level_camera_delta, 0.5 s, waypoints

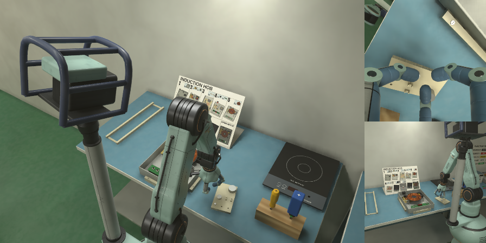R 76 1122 870, 3 100 9, 42 -9 90, 22, tips 0 -19 132, 16 9 133, -16 10 133. Base. Camera 1201, -3 64 77, 100 4 0

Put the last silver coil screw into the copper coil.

R521534446489491503501t500500500i501500500m499500500 B500500500
